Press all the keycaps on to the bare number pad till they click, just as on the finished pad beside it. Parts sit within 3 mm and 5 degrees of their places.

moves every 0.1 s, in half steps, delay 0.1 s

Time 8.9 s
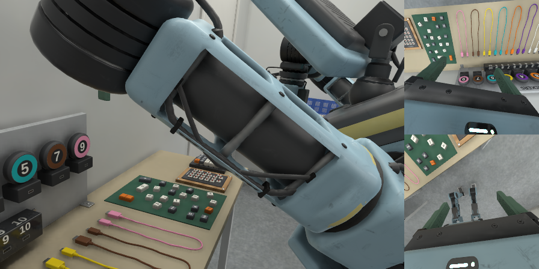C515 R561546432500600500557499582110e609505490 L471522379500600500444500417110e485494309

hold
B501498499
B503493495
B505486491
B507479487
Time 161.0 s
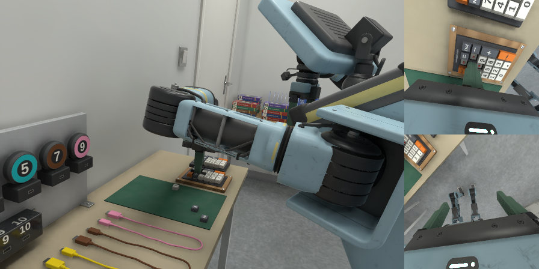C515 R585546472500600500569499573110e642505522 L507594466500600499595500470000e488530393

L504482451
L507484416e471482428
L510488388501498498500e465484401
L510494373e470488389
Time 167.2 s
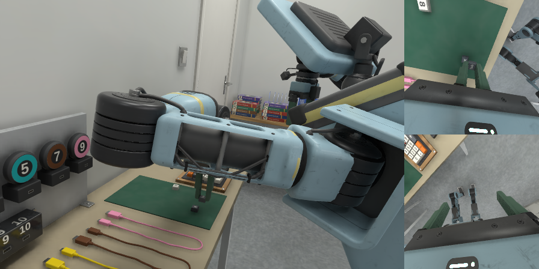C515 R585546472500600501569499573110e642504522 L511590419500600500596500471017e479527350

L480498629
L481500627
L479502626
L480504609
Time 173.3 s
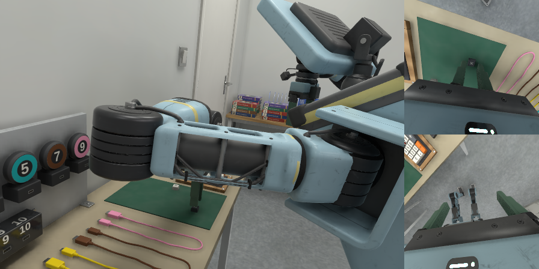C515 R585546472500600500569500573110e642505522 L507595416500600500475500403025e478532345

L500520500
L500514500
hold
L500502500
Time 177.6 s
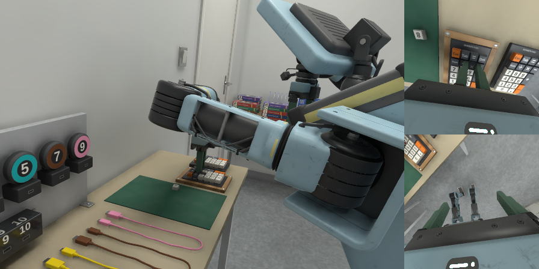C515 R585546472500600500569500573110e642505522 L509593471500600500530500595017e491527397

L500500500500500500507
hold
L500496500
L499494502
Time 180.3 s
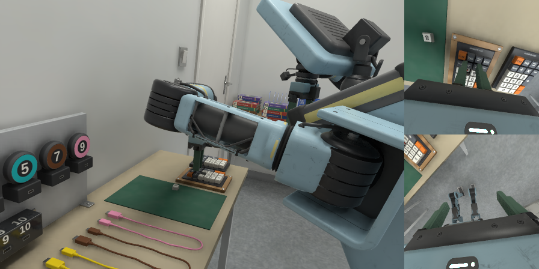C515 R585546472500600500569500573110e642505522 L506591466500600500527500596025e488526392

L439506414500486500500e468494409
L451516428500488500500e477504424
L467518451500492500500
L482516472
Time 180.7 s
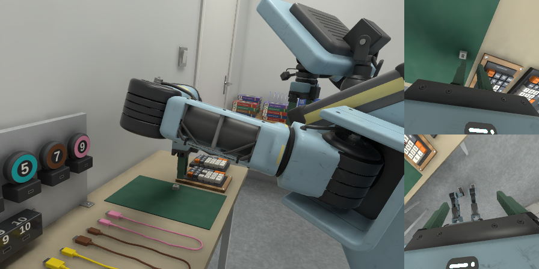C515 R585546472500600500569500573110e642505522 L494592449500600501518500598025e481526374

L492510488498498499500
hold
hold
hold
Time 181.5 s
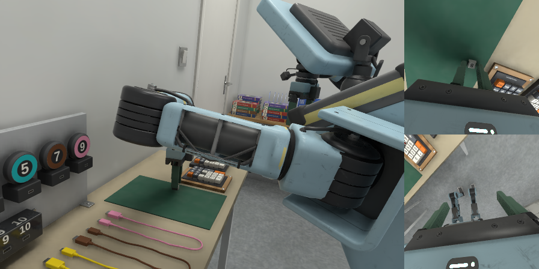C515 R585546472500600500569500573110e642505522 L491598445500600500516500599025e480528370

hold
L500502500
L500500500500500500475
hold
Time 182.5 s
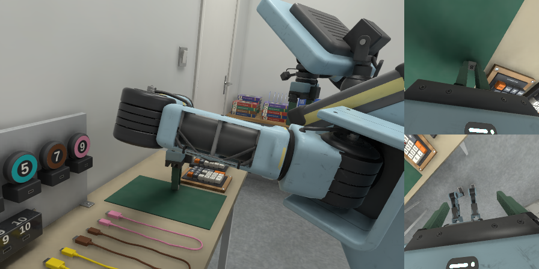C515 R585546472500600500569500573110e642505522 L491599445500600500516500599017e480529371

L507462505502530501500
L512464512500552500500
L517472516500578500500e506488520
L522482520500594500500e506494522
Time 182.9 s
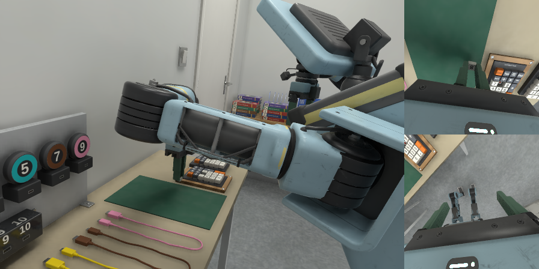C515 R585546472500600500569499573110e642505522 L493591447500600500544500590017e481527371

L522492520500600500500e506500522
L522498520500604500500e506502522
L523502521500604500500e506506527
L523500523502602501500e507506525
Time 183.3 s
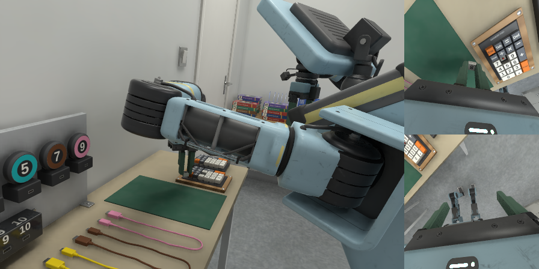C515 R585546472500600500569499573110e642505522 L498589451500600500594500535017e482526376

L523500523502604501500e508504526
L523500521500604500500
L522500520500604500500
L522502520500602500500
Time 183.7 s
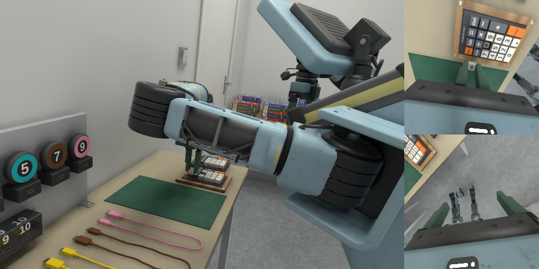C515 R585546472500600500569499573110e642505522 L503589456500600500591500459017e483527382

L522500520500602500500
L523500521500604500500
L523502521500604500500e511500525
L522502520500600500500
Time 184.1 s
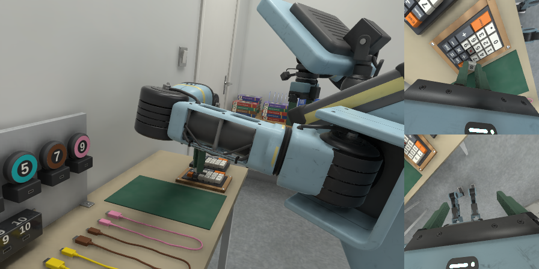C515 R585546472500600500569499573110e642505522 L508590461500600500536500407017e485529387

L518504519500586500500
L516508514500570500500
L509506508500546500500
L505506504500526500500
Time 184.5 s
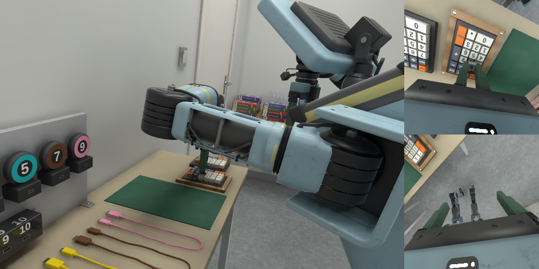C515 R585546472500600500569499573110e642504522 L512590464500600500478500403017e487530391

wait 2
L500500500500500500500
hold
L500502500
L500506500
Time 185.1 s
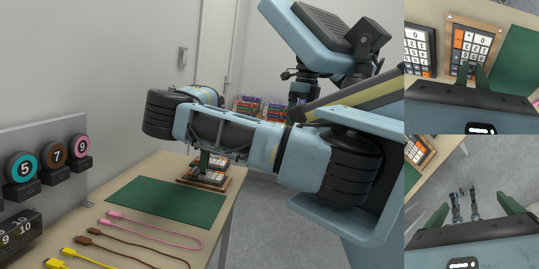C515 R585546472500600500569500573110e642504522 L512591465500600500470500405017e488531392

L500512500
L500512500
L500508500
hold
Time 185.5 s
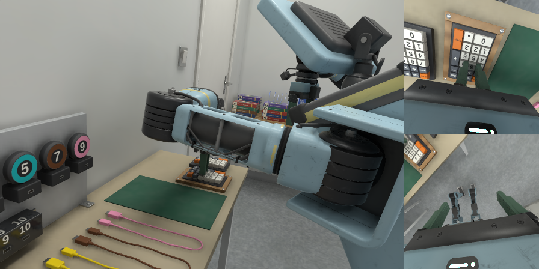C515 R585546472500600500569500573110e642504522 L512593465500600500470500404017e488532392

hold
hold
L500500500500500500510
L500500500500500500507
hold
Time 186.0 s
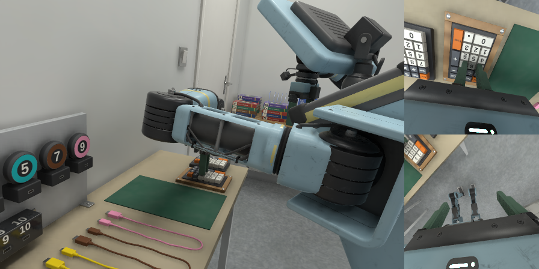C515 R585546472500600500569500573110e642504522 L512594465500600500470500404026e488532392

hold
L500498500
L499494502
L499492502
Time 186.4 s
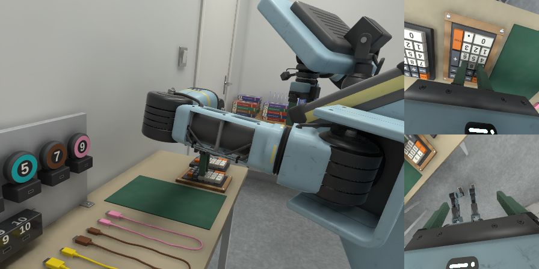C515 R585546472500600500569500573110e642504522 L512593465500600500470500404024e488532392

hold
hold
hold
L500500500500500500476
hold
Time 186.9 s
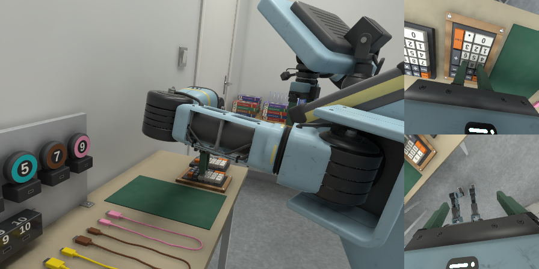C515 R585546472500600500569500573110e642504522 L512592465500600500470500404023e488532392

hold
hold
L500506500
L501516498
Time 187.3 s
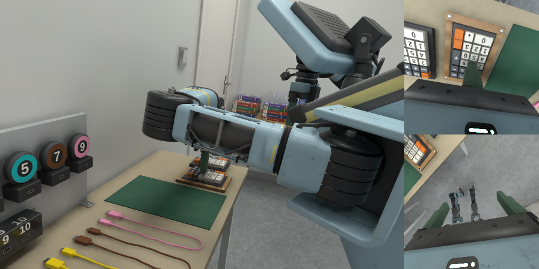C515 R585546472500600500569500573110e642504522 L512592465500600500470500404000e488532392

L501524498
L501530498
L501536498
hold
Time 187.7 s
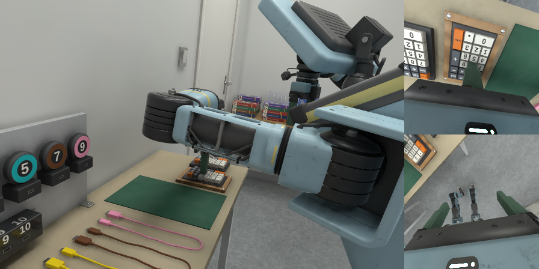C515 R585546471500600501569499573110e642504522 L512594465499600501471501404000e488533392

hold
L501512498
L501492498498502499540
L500476500498502499540
L499462502500500500540
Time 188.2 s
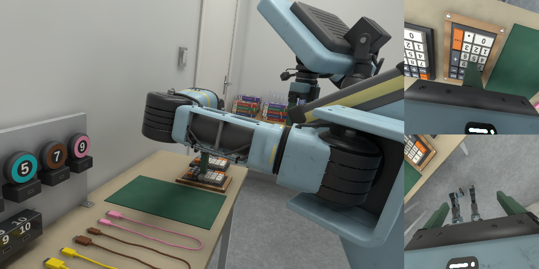C515 R585546472500600500569500573110e642505522 L512593465500600500470500405005e488532392

L501446503500500500540
L500434504500500500540e504460502
L500436504500500500540
L501448503500500500540
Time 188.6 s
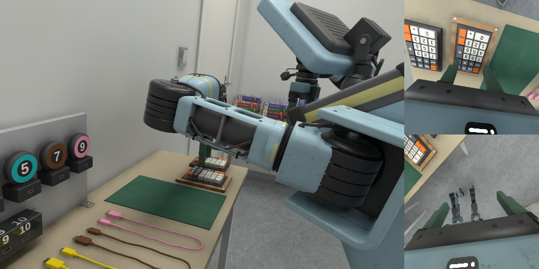C515 R585546472500600500569499573110e642505522 L512581466500600500470500405062e488526392

L501462503500500500540
L502480501
L500492500
L500498500
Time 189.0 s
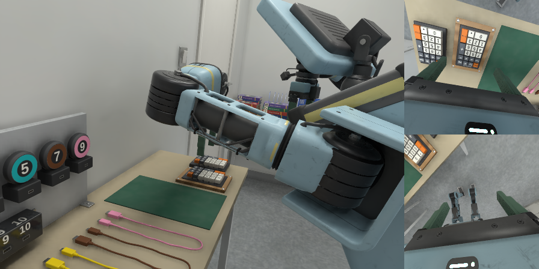C515 R585546472500600500569500573110e642505522 L512574466500600500470500405110e489522393

hold
hold
hold
hold
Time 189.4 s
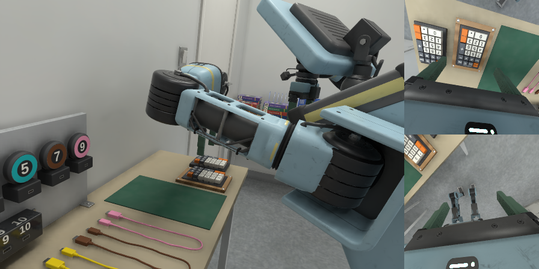C515 R585546472500600500569499573110e642505522 L512573466500600500470500405110e489522393

hold
hold
hold
hold
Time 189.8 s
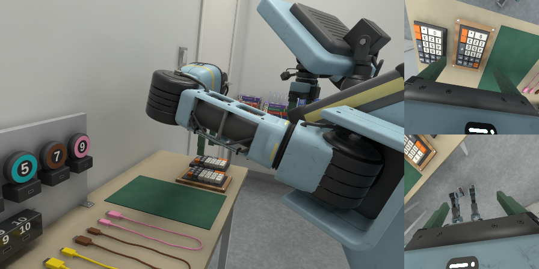C515 R585546472500600500569500573110e642505522 L512573466500600500470500405110e489522393

done
